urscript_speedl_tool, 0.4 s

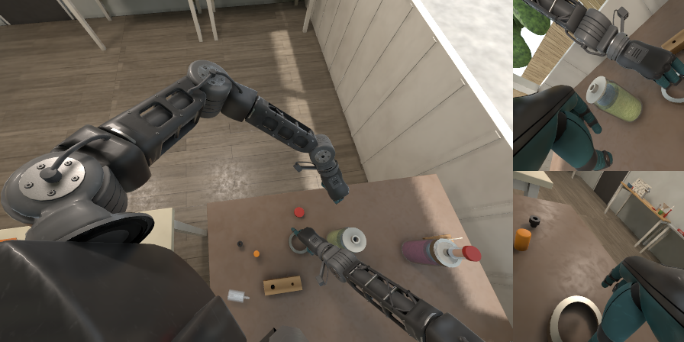R 187 852 23, -1 100 1, -61 -1 79, 72, tips 15 -12 123, 15 105 124, 6 44 74, -10 40 66. L 275 704 184, 28 96 8, -43 5 90, 17, tips 15 -25 125, 15 -70 126, 6 -44 76, -10 -40 67. Base. Head 52 69. Camera 921, 0 93 36, 100 0 0

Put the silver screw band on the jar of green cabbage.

speedl(in_tool([0.000, 0.000, 0.000, 0.00, 0.00, 0.00]), a=5) # right
rq_move(64) # right
set_thumb([0.000, 0.000, 0.000]) # right
set_index([0.000, 0.000, 0.000]) # right
set_middle([0.000, 0.000, 0.000]) # right
set_ring([0.000, 0.000, 0.000]) # right
speedl(in_tool([0.000, 0.000, 0.000, 0.00, 0.00, 0.00]), a=5) # left
rq_move(0) # left
set_thumb([-0.004, 0.126, -0.044]) # left
set_index([0.011, -0.120, -0.045]) # left
set_middle([-0.006, -0.200, 0.069]) # left
set_ring([-0.010, -0.211, 0.094]) # left
set_base([0.000, 0.000, 0.000])
set_head([0.00, 0.00])
